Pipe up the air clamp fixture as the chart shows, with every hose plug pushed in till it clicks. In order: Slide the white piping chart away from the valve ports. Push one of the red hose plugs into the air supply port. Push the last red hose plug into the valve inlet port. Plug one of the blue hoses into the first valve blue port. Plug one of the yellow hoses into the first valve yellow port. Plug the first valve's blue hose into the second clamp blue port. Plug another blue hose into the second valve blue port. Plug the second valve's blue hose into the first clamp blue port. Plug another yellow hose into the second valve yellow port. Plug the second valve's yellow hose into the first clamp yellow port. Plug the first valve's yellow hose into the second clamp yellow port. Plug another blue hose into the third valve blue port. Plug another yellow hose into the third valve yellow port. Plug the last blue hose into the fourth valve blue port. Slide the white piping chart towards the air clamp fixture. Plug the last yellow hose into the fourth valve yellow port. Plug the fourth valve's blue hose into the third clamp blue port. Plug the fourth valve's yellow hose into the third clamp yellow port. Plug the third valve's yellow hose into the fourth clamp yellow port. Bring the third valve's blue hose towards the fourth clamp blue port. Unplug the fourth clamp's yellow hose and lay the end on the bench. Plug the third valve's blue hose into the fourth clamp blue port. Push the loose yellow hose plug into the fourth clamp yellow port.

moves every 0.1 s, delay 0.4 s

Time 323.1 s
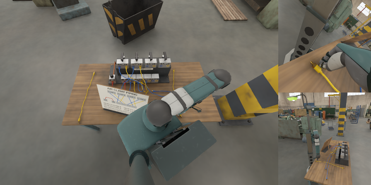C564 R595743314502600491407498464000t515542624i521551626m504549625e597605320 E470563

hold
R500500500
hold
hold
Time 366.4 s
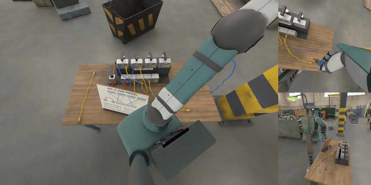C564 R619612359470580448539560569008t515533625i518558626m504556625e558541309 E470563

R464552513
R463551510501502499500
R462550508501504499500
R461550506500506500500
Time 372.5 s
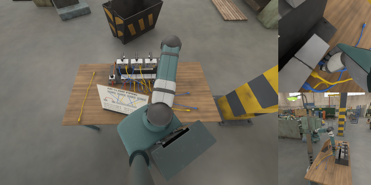C564 R537734396441580505580559501008t515534625i518559626m504556625e539591361 E470563

Rt501511496i502492496m500502499
Rt500497499i502505499m500509501
Rt500491500i501509499m500512501
Rt499490500i502510499
hold
Rt500497500i501502500
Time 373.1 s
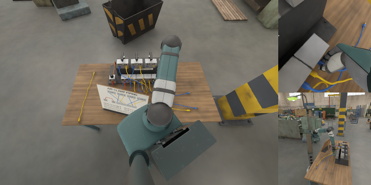C564 R537734396441580505580559501011t516534625i520560626m504559624e539591361 E470563

hold
R503495497500501500500t500501500
R508488493500503500500
R511478483500504500500
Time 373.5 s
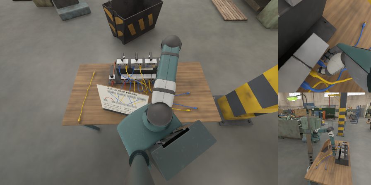C564 R537734396441580505580559501030t515524625i521570625m504569626e539591361 E470563

R512469470500505500500
R500462465501501500500
R478459468503494499500
R460459474505488498500
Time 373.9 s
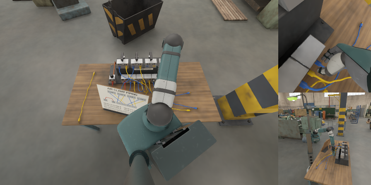C564 R541727391441580508580559497028t515525625i521568625m504569626e541586358 E470563

R450461480506484498500
R446462484506482499500
R444462486506481499500
R444463486507480499500
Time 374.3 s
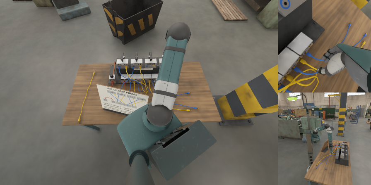C564 R534712379441581508581558506028t515525625i521568625m504569626e537567351 E470563

R443463486507480500500
R442463486507480500500
R441462486507479500500
R441463485507479501500
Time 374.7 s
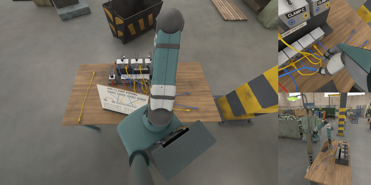C564 R513697372442581500577555533028t515525625i521568625m504569626e522553340 E470563

R440462485507479501500
R440463485506479501500
R440462485506479502500
R440464484507480503500
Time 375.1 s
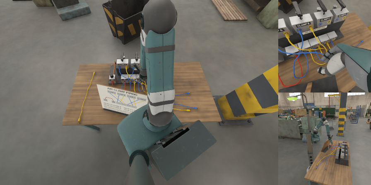C564 R491681366443582492563550559028t515525625i521568625m504569626e511541324 E470563

R440467483507480503500
R444479482505482503500
R453497482504485502500
R465511484502490502500
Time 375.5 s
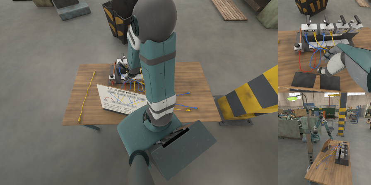C564 R469666359445582483542544579028t515525625i521568625m504569626e508533307 E470563

R478516489501494501500
R488513493500497501500
R495507496
hold
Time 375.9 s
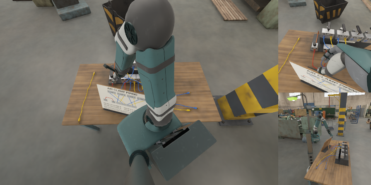C564 R451663353447582477523540589028t515525625i521568625m504569626e503533304 E470563

hold
hold
R498505498500499500500t500496500i500504500m500504499
R496511496
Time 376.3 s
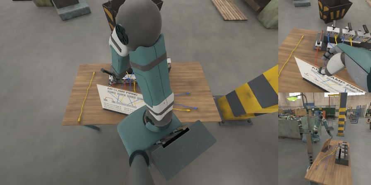C564 R448666351447581475520540589028t515525625i521568625m504569626e500535306 E470563

R494516495500498500500
R494518495500498500500m500501500
R494518494500497500500
R494517494
R495514495500498500500
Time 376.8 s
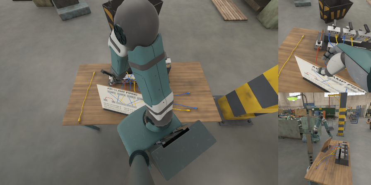C564 R447669350448581475519540590035t515522625i521572625m504572625e496537309 E470563

R496511497
hold
R500501499
hold
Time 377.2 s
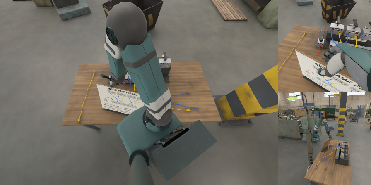C564 R445677347449581473516540590036t515522625i521572625m504572625e490541313 E470563

hold
Rt500506500i500495500m500496500
hold
Rm500496500
